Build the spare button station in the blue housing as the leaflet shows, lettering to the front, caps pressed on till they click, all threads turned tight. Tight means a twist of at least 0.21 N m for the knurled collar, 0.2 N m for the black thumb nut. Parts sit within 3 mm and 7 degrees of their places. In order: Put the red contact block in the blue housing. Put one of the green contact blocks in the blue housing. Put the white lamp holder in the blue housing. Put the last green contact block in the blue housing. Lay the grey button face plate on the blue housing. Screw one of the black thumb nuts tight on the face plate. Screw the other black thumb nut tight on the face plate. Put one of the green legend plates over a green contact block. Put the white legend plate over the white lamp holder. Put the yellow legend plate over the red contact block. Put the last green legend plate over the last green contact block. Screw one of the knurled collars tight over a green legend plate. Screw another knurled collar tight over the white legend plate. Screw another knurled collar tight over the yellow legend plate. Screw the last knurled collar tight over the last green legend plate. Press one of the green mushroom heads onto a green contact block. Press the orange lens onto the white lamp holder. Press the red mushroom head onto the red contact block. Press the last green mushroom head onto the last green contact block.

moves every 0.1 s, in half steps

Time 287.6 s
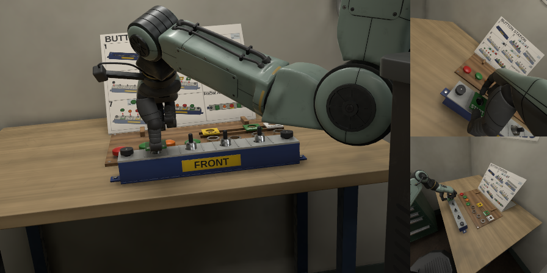C517 R468569463500600500485500599025t522526629i522586631m508554576r487552567e546533384

R500510497
R500512497
R500512497
R500510497
R500510497
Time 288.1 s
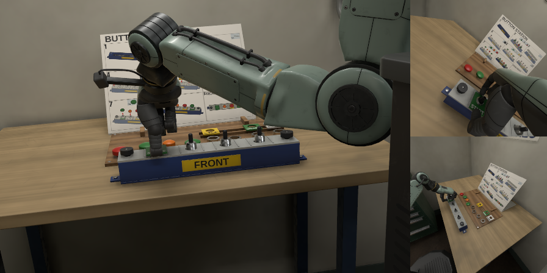C517 R468572463500600500485500599025t522526629i522586631m508554576r487552567e547533384

R499510498
R499508498
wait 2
R500502497t500503499i500496499
R500498497t500499500i500499500
R500496497i500501500
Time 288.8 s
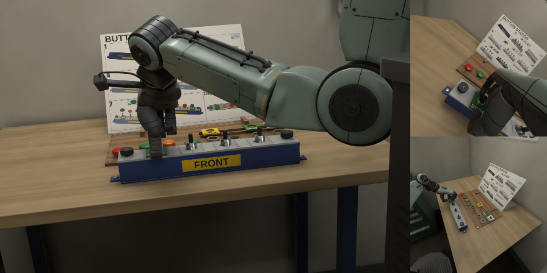C517 R468572463500600500485500599025t522526629i522586631m508554576r487552567e547533383

R500496497t500499500
Rt500498500i500503500m500500501r500499501
Rt499496502i499505502m500499507r500498506
hold
R502500499m500500507r500499507
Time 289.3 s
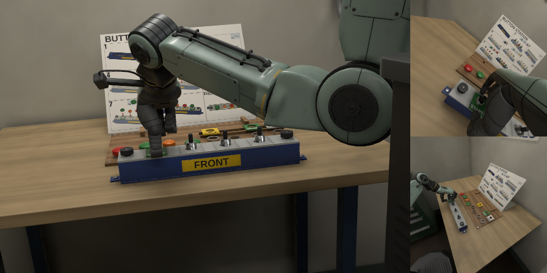C517 R468572463500600500485500599031t521522630i521591632m508553581r487550572e547533384

R502496499m500500507r500499506
R502482499m500500506r500499506
R504464502t500498503i500501503
R526454520
R550456539m500500501
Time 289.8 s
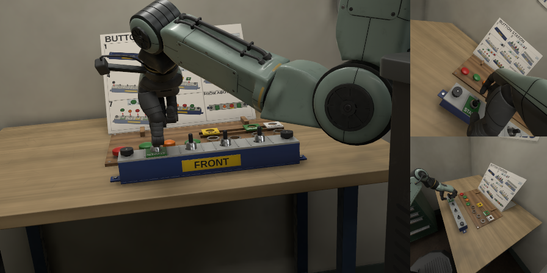C517 R470565465500600501485500599034t521520633i521592635m508553589r487548579e546533384

R566474552
R573494561
R578506563
R576510562
R576512562
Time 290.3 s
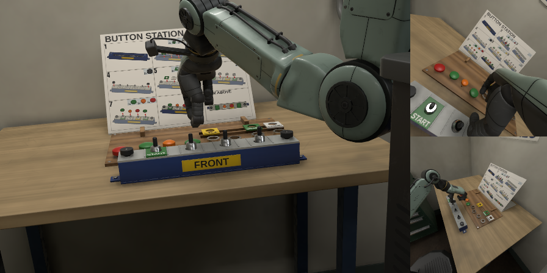C517 R490562482500600500485500599035t521519634i521592636m508553590r487548580e549533386

R575512563
R575512563
R576512562
R576512562
R576512562
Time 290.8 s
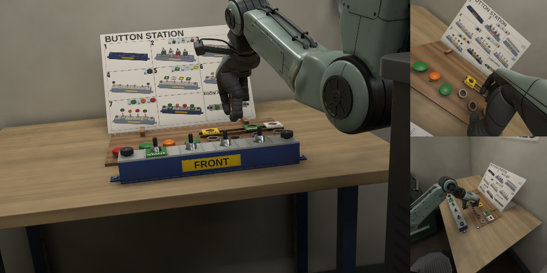C517 R510566501500600500485500599035t521519634i521592636m508553590r487548580e550533392

R575512563
R576512564502502499500
R576512562
R574514559
R563516552
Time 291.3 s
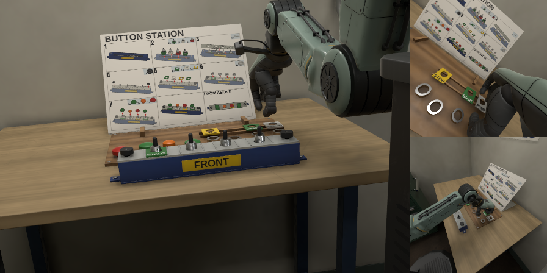C517 R531569519500600499485501599035t521519634i521592636m508553590r487548580e553530404

R550518542
R530516524
R512510508
R503504500
R500502497
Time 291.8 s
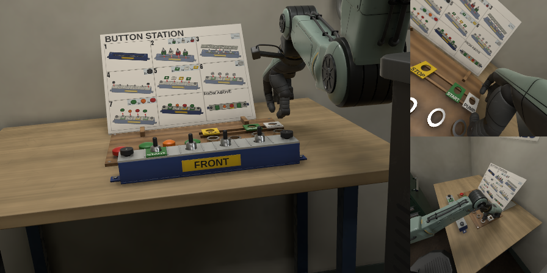C517 R538573526500600500486500599035t521519634i521592636m508553590r487548580e554529409

hold
hold
R493516504
R485534510
R489540509
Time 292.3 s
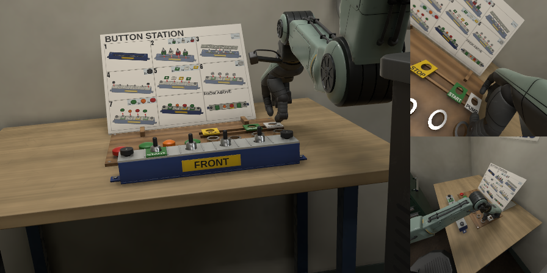C517 R537576527500600500486500599035t521519634i521592636m508553590r487548580e554528410

R495534504
R499520498
hold
hold
R500504497t500502497i500499497
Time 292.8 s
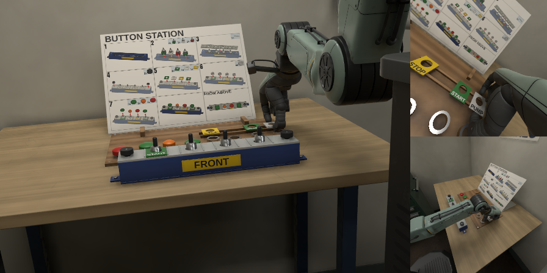C517 R536581528500600500486500599035t521519634i521592636m508553590r487548580e553528411

Rt501505495i501496495
Rt501505496i501496496
Rt501504498i501496498
Ri500497499
Ri500495500
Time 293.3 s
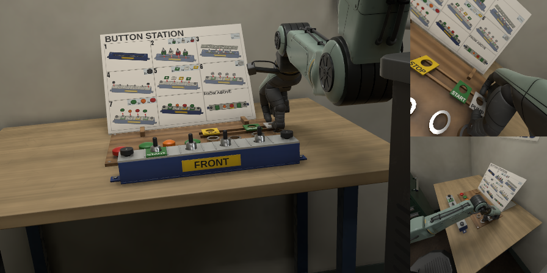C517 R536581528500600500486500599026t522525629i522587630m508553590r487548580e553528411

Rt500501500i500495500
Ri500499500
Rt500504499i500499499m500500499r500500499
Rt501506498i501496498m500499496r500500497
Rt500506498i501494498r500500496
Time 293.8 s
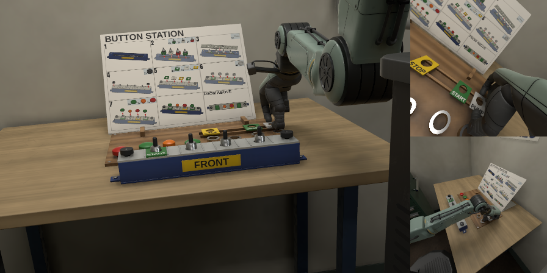C517 R536581528500600500486500599025t522526629i522586631m508552588r487548578e554528411

Rm500500496r500500496
Rt500507498i501493498m500500496r500500497
Rm500500496r500500497
Rm500500496r500500497
R499498496m500500496r500501497
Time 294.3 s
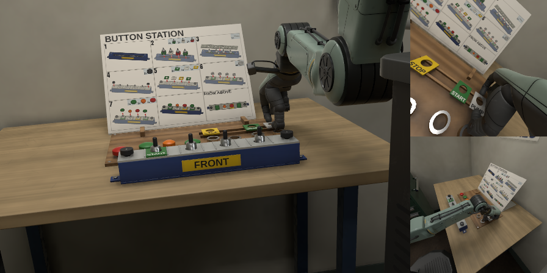C517 R536581528500600500486500599025t522526629i522586631m508552581r487549573e554528411

R496484493m500500496r500501497
R490470485
R468464461m500501498r500501497
R448466437
R438470421
